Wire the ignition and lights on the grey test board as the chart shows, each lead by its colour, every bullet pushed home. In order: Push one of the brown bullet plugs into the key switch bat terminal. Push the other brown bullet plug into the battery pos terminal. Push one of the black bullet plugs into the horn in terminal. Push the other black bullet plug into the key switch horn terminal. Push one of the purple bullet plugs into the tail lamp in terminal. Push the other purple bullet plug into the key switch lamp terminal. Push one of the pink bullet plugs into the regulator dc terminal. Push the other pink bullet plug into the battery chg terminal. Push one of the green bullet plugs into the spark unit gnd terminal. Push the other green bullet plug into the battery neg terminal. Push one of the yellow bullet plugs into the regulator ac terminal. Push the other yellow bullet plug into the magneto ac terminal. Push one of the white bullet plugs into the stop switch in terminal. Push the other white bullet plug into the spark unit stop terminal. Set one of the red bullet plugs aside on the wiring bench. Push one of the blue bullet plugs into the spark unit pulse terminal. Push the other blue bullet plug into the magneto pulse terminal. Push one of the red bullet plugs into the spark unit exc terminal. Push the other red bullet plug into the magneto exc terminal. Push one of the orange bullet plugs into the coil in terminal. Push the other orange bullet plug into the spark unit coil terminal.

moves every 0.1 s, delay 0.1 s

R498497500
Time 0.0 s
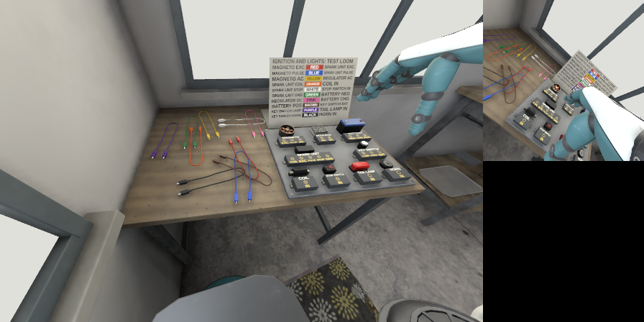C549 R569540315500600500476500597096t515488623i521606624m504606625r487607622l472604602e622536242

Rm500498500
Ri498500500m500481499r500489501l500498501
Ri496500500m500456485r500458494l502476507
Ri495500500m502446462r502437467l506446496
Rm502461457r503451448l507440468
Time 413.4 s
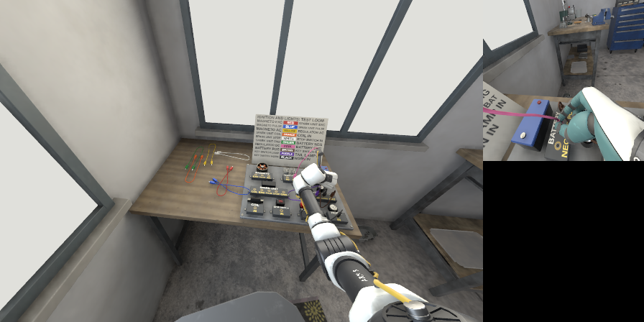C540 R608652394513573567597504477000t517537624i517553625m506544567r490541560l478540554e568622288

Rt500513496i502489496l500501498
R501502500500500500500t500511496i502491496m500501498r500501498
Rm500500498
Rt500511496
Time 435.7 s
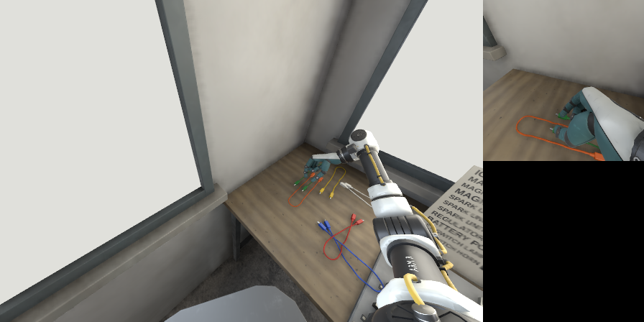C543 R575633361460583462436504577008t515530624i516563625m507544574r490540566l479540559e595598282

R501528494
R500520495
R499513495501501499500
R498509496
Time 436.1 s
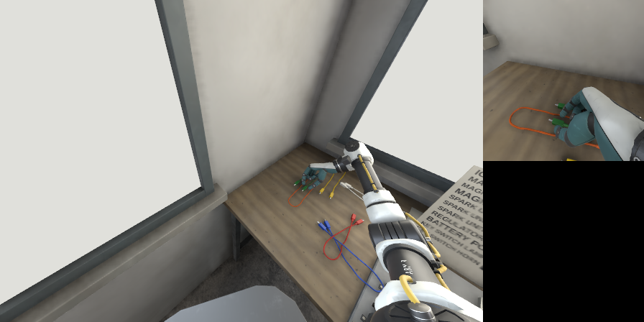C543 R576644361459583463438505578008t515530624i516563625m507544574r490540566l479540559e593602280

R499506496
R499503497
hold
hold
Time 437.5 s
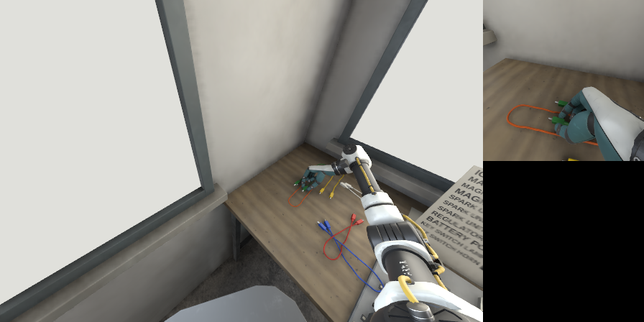C543 R575647361459584464439504579002t515535625i516559626m507544574r490540566l479540559e593603280

Rt501513495i502487494m500500497r500500497l500500497
Rt501512496i502489496m500500497
Rt501508498i501494498m500500497r500500497l501500498
Rt500505499i500496499m500500497r500500497l501501498
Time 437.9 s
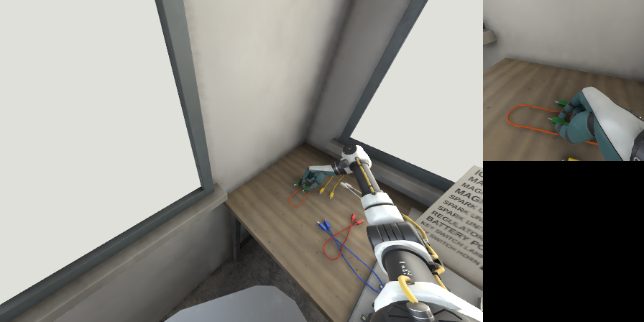C543 R575647360459584464439505579000t515535624i517557625m507544571r491540563l479540557e593603280

Rm500500497l500500498
Rm500500497r500500497l500500498
Rt501508497i501492497m500500497r499501498l500500498
R500497497t502511496i502490496m500500497r499501498l500501498
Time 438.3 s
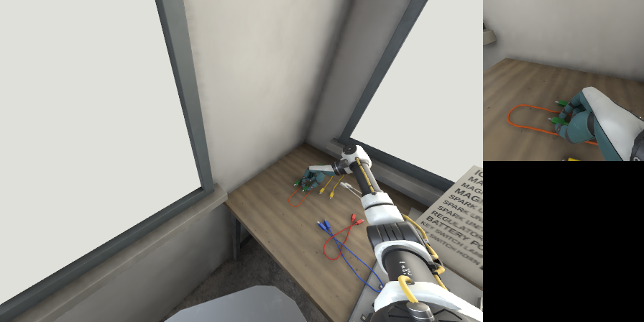C543 R575647360459584464439505579001t515535624i516558625m507544567r491540559l479540554e593603280

R500495497m500500497r500501498l500501498
R500489498t501511496i501489496r500501498
R501483500501501500500t501511497m500501498
R504474503501502501500r500501499l500501499
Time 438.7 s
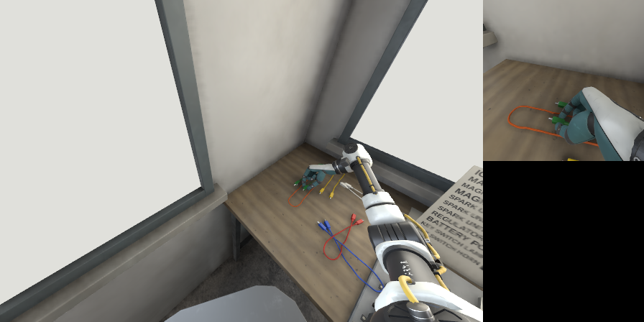C544 R575645361459584464439505579000t515536624i516558625m507544564r490541557l478541552e593602280

R507465507501503501500
R510455511502503501500
R512449515502504501500i502488496r499501499
R513446516502505501500
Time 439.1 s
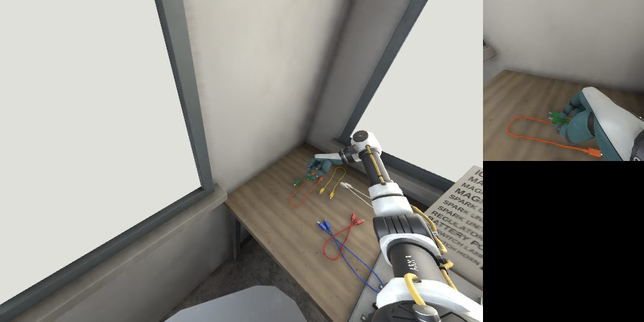C544 R579630365457584466441502581001t515536624i516558625m507545563r490542556l478542551e595597282

R512443516502506501500
R509441512503506501500
R505439508503506502500
R500438503504507502500
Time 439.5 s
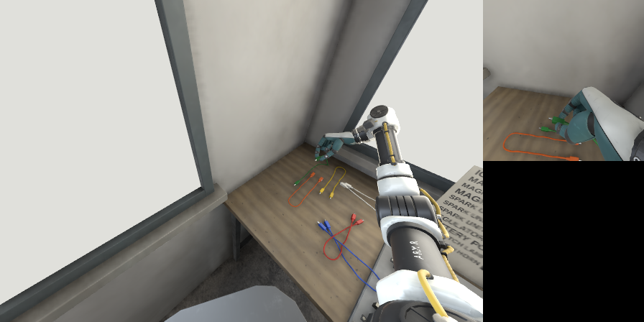C544 R583608372453584472447499585001t515535624i516557625m507545563r490543556l478542551e594588290

R496437499504507502500
R493437496504507501500
R490437494503507501500
R489437491503507502500
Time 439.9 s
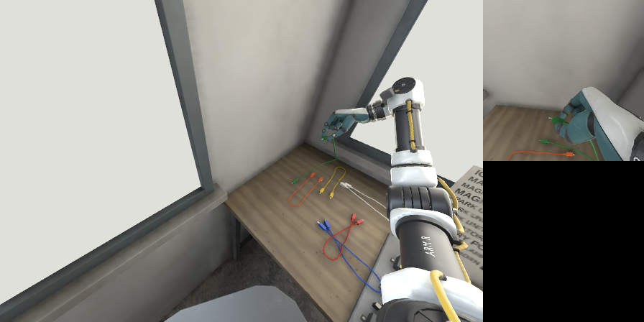C544 R581584374450584480455494589001t515535624i516557625m507545563r489543556l478542551e597581291

R489438489503507502500
R490437486504507502500
R490438485504507501500
R490440482504507501500
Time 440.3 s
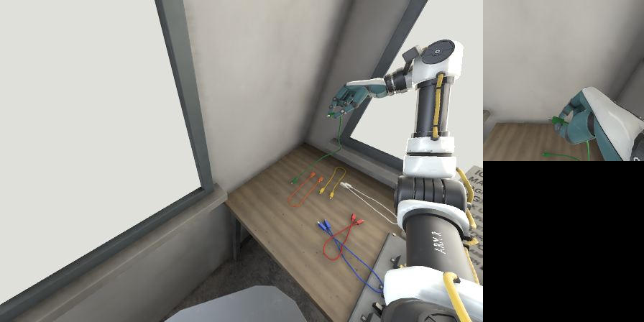C544 R577560371447584488464490593001t515535624i516557625m507545563r489543556l478542551e598574292

R490443482503506501500
R492450483503506501500
R493460485502504502500t501513496i502488496
R494472488502503501500t501511496i502489496
